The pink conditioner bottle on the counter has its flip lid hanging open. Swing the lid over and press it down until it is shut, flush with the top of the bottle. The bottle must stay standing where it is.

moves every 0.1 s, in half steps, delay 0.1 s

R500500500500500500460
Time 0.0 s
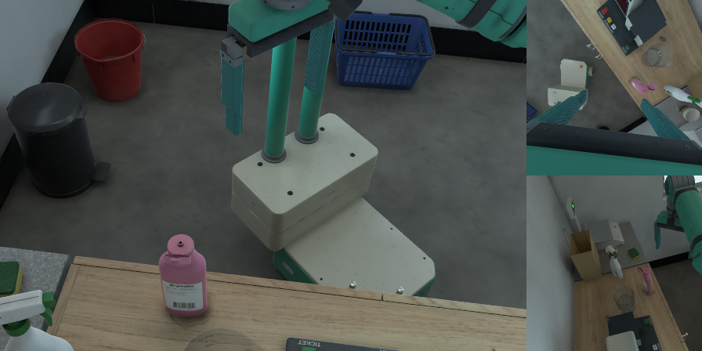C550 R511645400500600500422500437128e602605390

R494508492500504500460
R482524479500512500460
R470540466500520500460
R461552456500526500460
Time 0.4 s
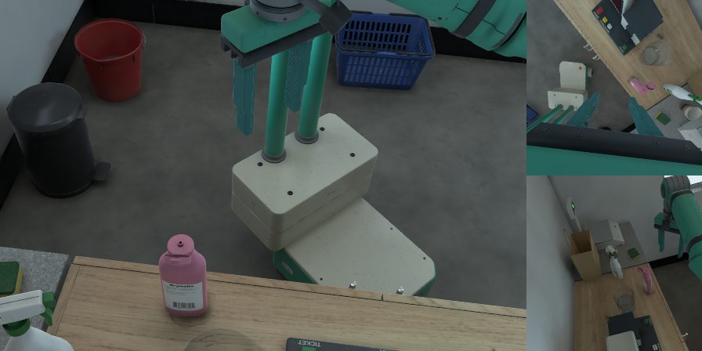C550 R508648397500600500418500442056e601607389

R455562448500528500460
R451568442500532500469
R448568439499534502500
R446568438497534501500
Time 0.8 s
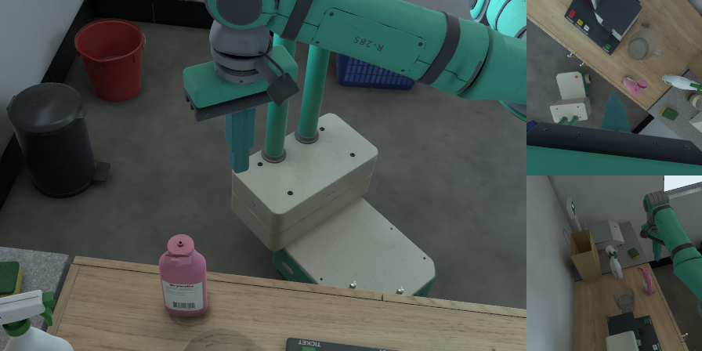C550 R498662385501600501407501463000e592617388

R446566436497534501500
R445562435497534501500
R446556436497532501500
R450548444497528501500
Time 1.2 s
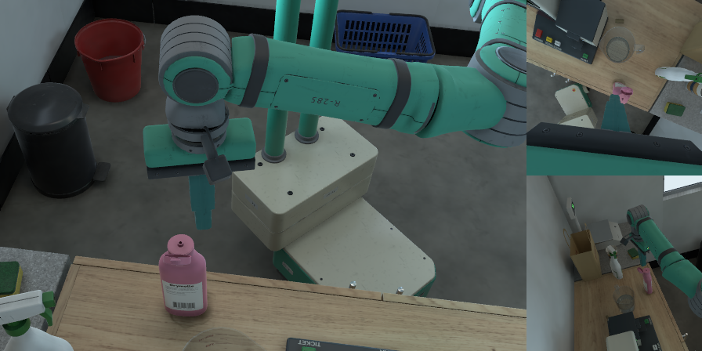C550 R486676371501600501401501487000e580626389

R460536452499522502500
R469526463499518502500
R481516476497512501500
hold
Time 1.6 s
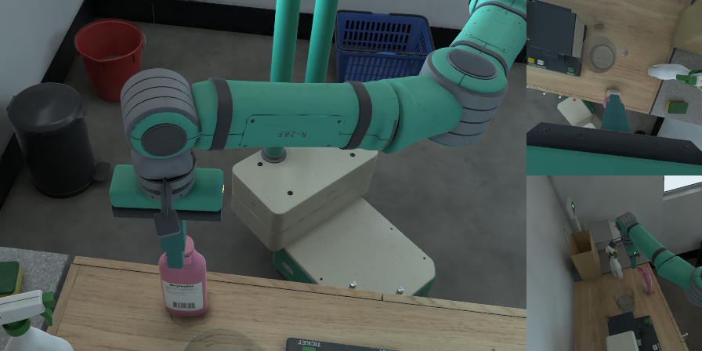C550 R478684362500600501400500503000e568631393

hold
hold
hold
hold
R500498500
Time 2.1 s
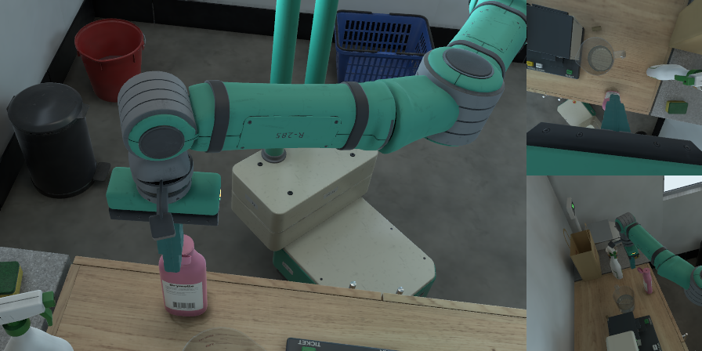C550 R478684362500600500400500504000e568631394

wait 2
R499502502
R499516502
R497534501
R497548501
R499554502
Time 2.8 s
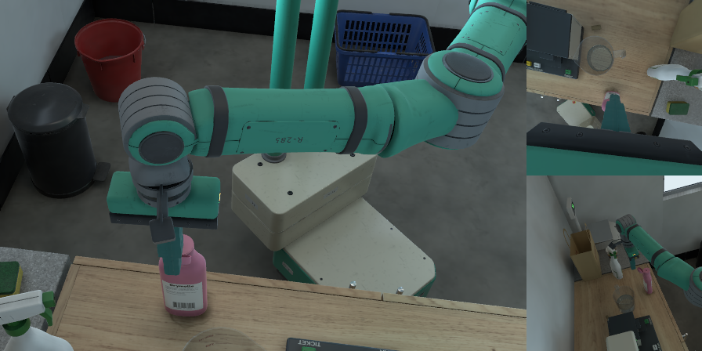C550 R478688362500600500400500504000e568633393

R502548501
R501538503
R501516509
R502494513
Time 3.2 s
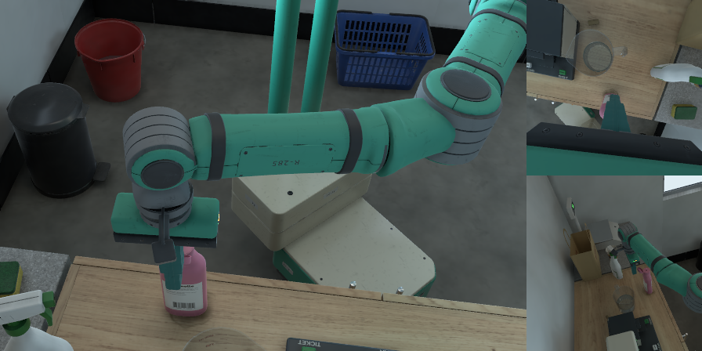C550 R477698362500600500400500504000e569638392

R500478517
R500472519
R501470522
R501474522
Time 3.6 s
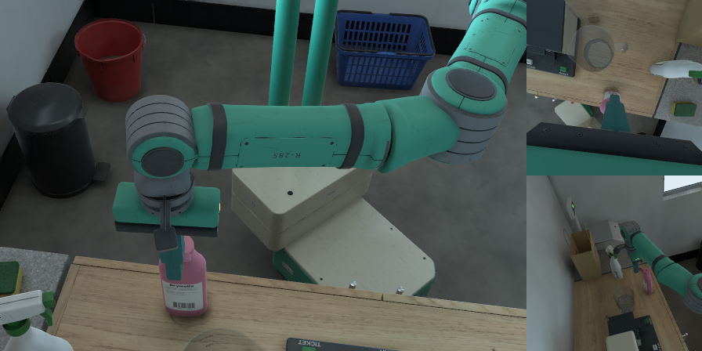C550 R477695366500600500400500504000e570636391

R501478522
R502484524
R501492526
R501498526
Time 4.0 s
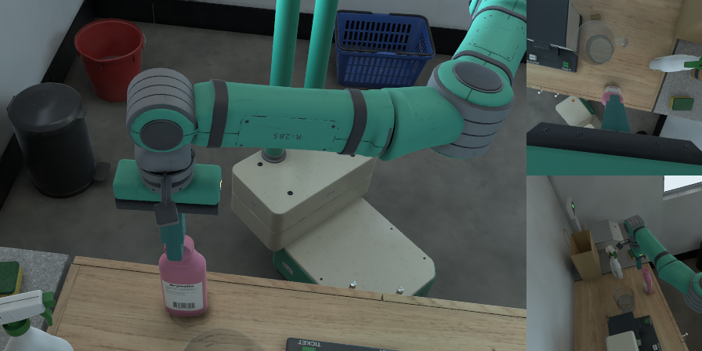C550 R478690371500600500400500504000e571634391

R501504526
R501510526
R500516523
R501518520
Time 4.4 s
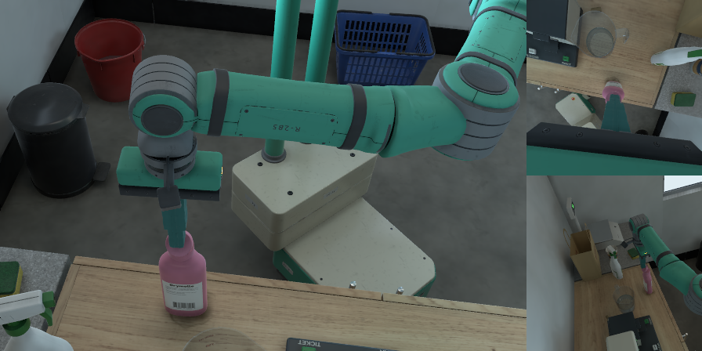C550 R478691377500600500400500504000e573634391

R501516515
R501514509
R500516506
R501520503
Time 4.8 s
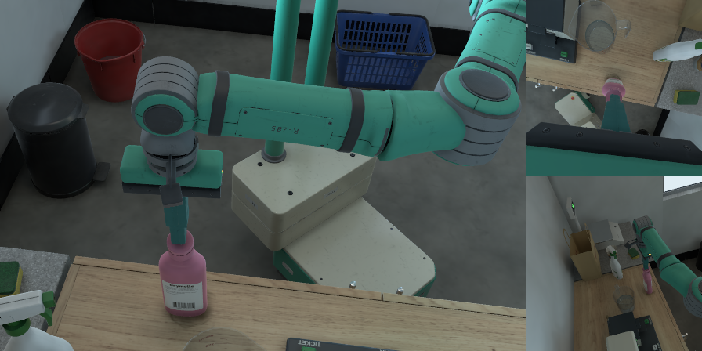C550 R478695380500600500400500504000e574636390

R500520500
R500524500
R501524498
hold
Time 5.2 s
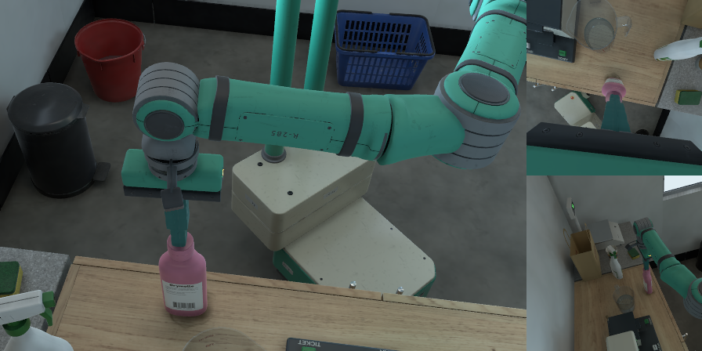C550 R478697380500600500400500504000e574637390

R500510500
R502498501
R503484499
R497474501
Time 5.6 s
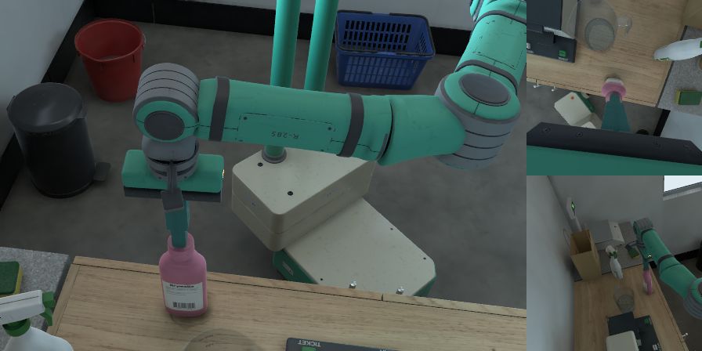C550 R478697380500600500400500504000e574637389

R496478505
R501492498
R505498493
hold
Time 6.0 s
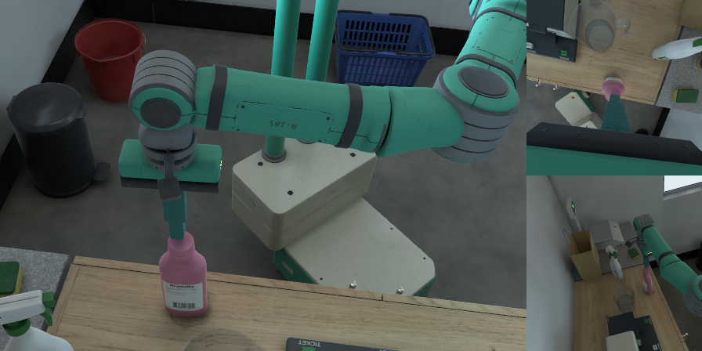C550 R477693381500600500400500505000e573635390

R500498500500500500540
R499480504500500500540
R499456508500500500540e494484506
R500436519500500500540
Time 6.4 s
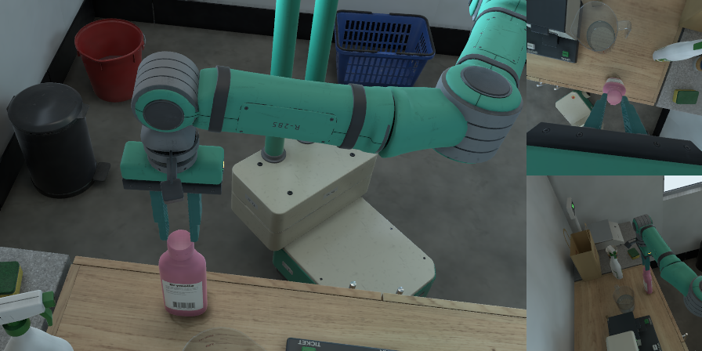C550 R478691380500600500400500504040e574634390

R501426528500500500540
R502424537500500500540
R502432541500500500530
R503450539
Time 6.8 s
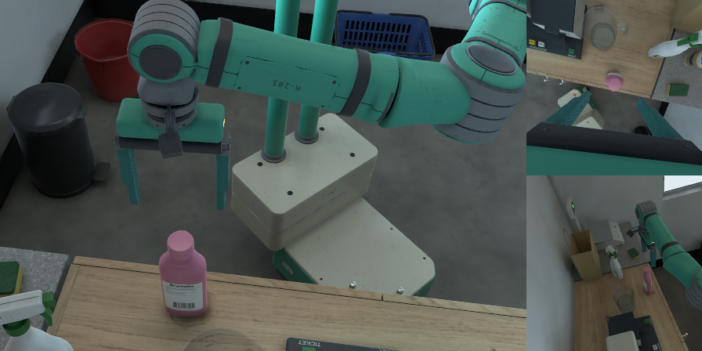C550 R478676386500600500400500504120e573627392

R501466532
R500482519
hold
hold
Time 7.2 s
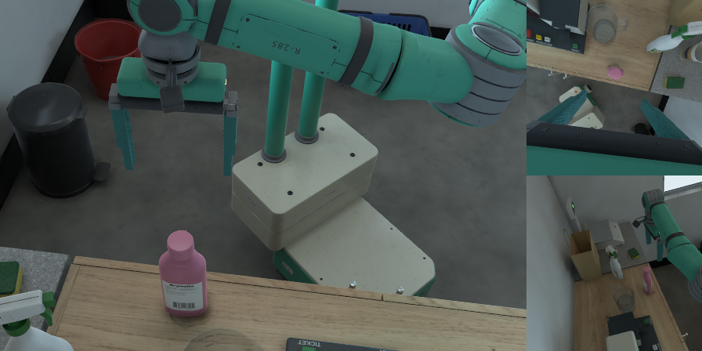C550 R478668393500600500400500504128e572622394

hold
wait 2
R503500499
hold
hold
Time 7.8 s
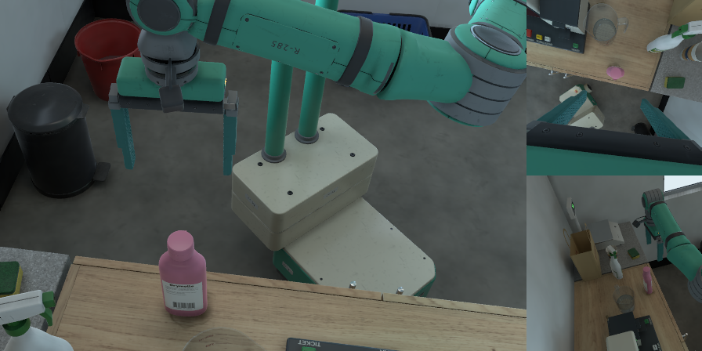C550 R478668393500600500400500504128e572622394

hold
hold
hold
hold
R500500500
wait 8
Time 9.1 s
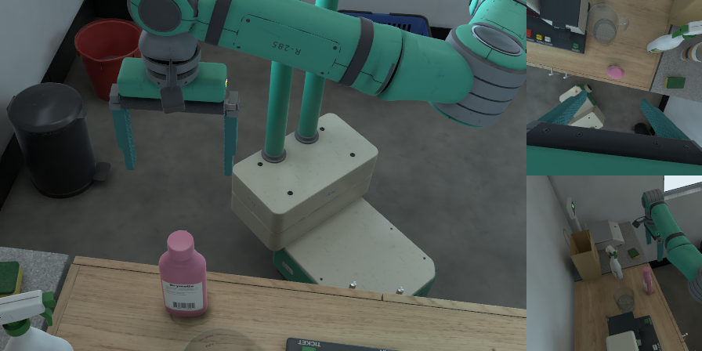C550 R479668393500600500400500504128e572622394

R500500500
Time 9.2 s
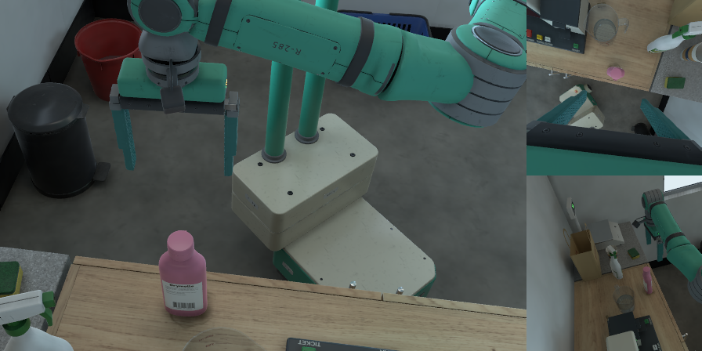C550 R478668393500600500400500504128e572622394

done
